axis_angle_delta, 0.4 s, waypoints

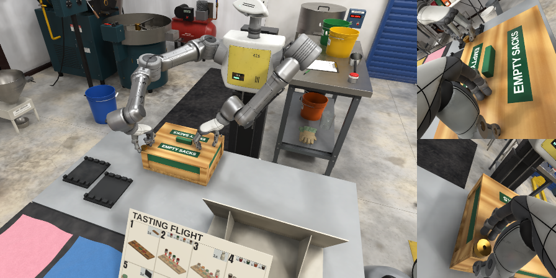R 669 -333 130, 0 2 -100, -96 29 0, 44, tips 14 20 134, 25 81 135, 7 81 135, -11 43 71. L 548 -74 129, 1 -1 -100, -44 90 -1, 49, tips 13 -18 134, 24 -83 135, 7 -83 135, -11 -84 131. Base. Camera 1509 256 918, -76 -25 -60, -33 94 2

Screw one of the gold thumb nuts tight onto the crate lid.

right position: 0.1 -0.1 0.0; rotation: -0.19 0.06 0.98 4.7; gripper: 4.4; thumb: 0.0 0.0 0.0; index: 0.0 0.0 0.0; middle: 0.0 0.0 0.0; ring: 0.0 0.0 0.0
left position: 0.0 0.0 -0.3; rotation: -0.89 -0.37 -0.27 0.3; gripper: 5.0; thumb: 0.0 0.2 0.0; index: 0.0 0.0 0.0; middle: 0.0 0.0 0.0; ring: 0.0 0.1 0.0
base: 0.0 0.0 0.0
